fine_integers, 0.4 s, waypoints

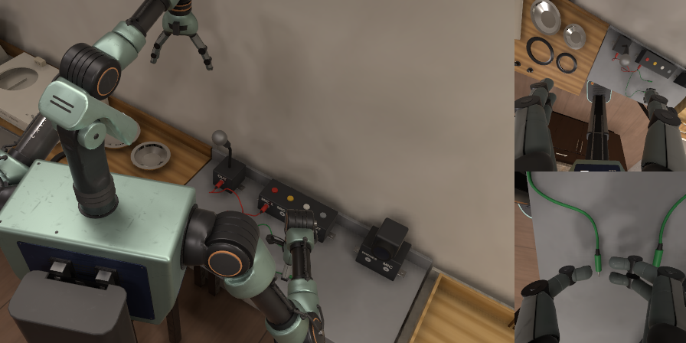R 365 -371 32, -1 0 -100, 99 -16 -1, 21, tips 0 -19 128, 12 19 129, -12 19 130. L 623 10 534, 0 0 -100, 0 -100 0, 126, tips 0 75 145, 12 -74 147, -12 -74 147. Base. Camera -461 -329 1327, 68 7 -73, 17 -98 7
36481,-37080,3176,-23844,-20348,17,2070,0,-1893,12809,1151,1882,12942,-1151,1892,12953,62278,990,53438,-31375,10,59,12610,0,7515,14544,1152,-7409,14653,-1152,-7409,14653,0,0,0

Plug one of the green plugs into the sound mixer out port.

36068,-36966,84,-24003,-20234,73,1392,0,-1706,12713,1152,1646,12859,-1152,1655,12869,62277,973,53458,-31385,12,59,12610,0,7516,14543,1152,-7410,14652,-1151,-7410,14652,13,-6,0
